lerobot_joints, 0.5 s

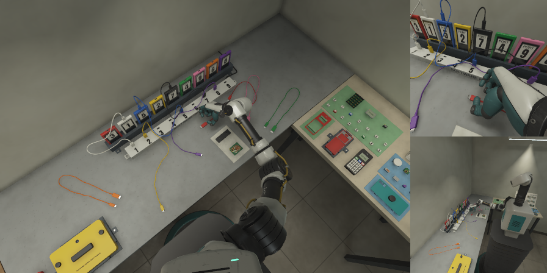R joints 13 42 82 75 -62 -5, 501 -394 55, 1 51 -86, 100 4 3, 16, tips 17 25 106, 17 69 108, 6 43 74, -10 40 67, -22 39 60. Torso joints 423. Base. Camera 93 -60 1143, 29 -24 -93, -62 -78 1
{"j1.pos": 13.4, "j2.pos": 42.5, "j3.pos": 81.5, "j4.pos": 75.2, "j5.pos": -61.5, "j6.pos": -5.1, "grip.pos": 16, "thumb_x.pos": 16.8, "thumb_y.pos": 25.3, "thumb_z.pos": 106.5, "index_x.pos": 17.1, "index_y.pos": 68.8, "index_z.pos": 107.9, "middle_x.pos": 6.4, "middle_y.pos": 43.3, "middle_z.pos": 74.4, "ring_x.pos": -10.0, "ring_y.pos": 40.1, "ring_z.pos": 66.6, "little_x.pos": -21.6, "little_y.pos": 39.3, "little_z.pos": 59.5, "t1.pos": 423.1, "forward.pos": 0.0, "left.pos": 0.0, "turn_left.pos": 0.0}

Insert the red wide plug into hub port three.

{"j1.pos": 17.7, "j2.pos": 41.2, "j3.pos": 70.8, "j4.pos": 77.2, "j5.pos": -62.7, "j6.pos": -11.1, "grip.pos": 16, "thumb_x.pos": 16.8, "thumb_y.pos": 25.6, "thumb_z.pos": 106.5, "index_x.pos": 17.1, "index_y.pos": 68.7, "index_z.pos": 108.0, "middle_x.pos": 6.4, "middle_y.pos": 43.2, "middle_z.pos": 74.4, "ring_x.pos": -10.0, "ring_y.pos": 40.2, "ring_z.pos": 66.6, "little_x.pos": -21.5, "little_y.pos": 39.2, "little_z.pos": 59.1, "t1.pos": 423.1, "forward.pos": 0.0, "left.pos": 0.0, "turn_left.pos": 0.0}
